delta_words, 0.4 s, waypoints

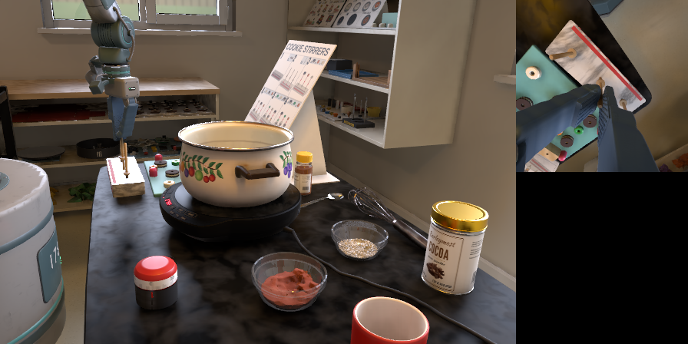R -339 276 1079, -1 100 2, -77 -2 64, 4. Base. Camera 397, 1 32 95, 100 -2 0

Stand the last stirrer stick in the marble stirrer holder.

R down 10 tipaway 0 close 4 B500500500
